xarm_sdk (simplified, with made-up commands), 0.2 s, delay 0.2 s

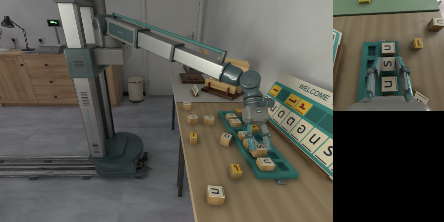R 700 -757 62, 0 -68 -73, -100 0 0, 39. Base. Camera 372 -1203 421, 3 89 -46, 100 -3 1
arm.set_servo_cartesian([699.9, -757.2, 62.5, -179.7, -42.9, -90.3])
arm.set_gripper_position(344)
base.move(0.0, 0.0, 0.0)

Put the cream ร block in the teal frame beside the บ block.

arm.set_servo_cartesian([699.8, -757.1, 44.4, -179.7, -42.9, -90.3])
arm.set_gripper_position(0)
base.move(-0.1, 0.0, 0.0)
